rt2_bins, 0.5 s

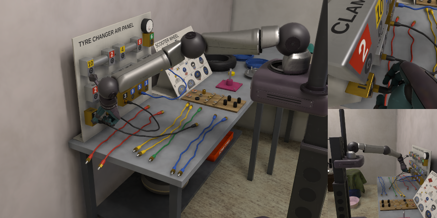R 707 293 889, 51 26 -82, -9 -93 -35, 12, tips 18 28 107, 17 66 108, 6 43 74, -10 40 66, -21 39 59. Base. Camera -173 1310 1616, 44 -78 -45, -87 -50 1

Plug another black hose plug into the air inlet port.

0 113 124 136 128 130 126 224 128 128 128 128 127 128 128 128 128 128 128 129 128 128 128 128 128 128
